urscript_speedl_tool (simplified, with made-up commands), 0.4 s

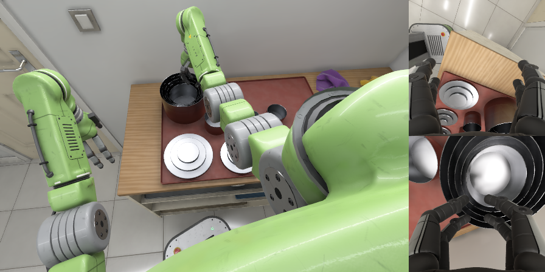R -44 607 630, 0 100 0, -93 0 36, 23, tips 18 -20 147, 18 20 147, -18 20 147, -18 -19 146. L -345 560 290, 0 100 0, -50 0 87, 126, tips 18 74 147, 18 -74 147, -18 -74 147, -18 74 147. Base. Head -30 60. Camera 778, 0 87 50, 100 0 0

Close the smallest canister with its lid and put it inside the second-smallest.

right: speedl(in_tool([0.002, 0.004, -0.001, 0.00, 0.00, 0.00]), a=5)
right: rq_move(209)
right: set_thumb([0.000, 0.000, 0.000])
right: set_index([0.000, 0.000, 0.000])
right: set_middle([0.000, 0.000, 0.000])
right: set_ring([0.000, 0.000, 0.000])
left: speedl(in_tool([0.004, 0.001, 0.001, 0.00, 0.00, 0.00]), a=5)
left: rq_move(0)
left: set_thumb([0.000, 0.000, 0.000])
left: set_index([0.000, 0.000, 0.000])
left: set_middle([0.000, 0.000, 0.000])
left: set_ring([0.000, 0.000, 0.000])
set_base([0.102, 0.175, -0.349])
set_head([0.00, 0.00])
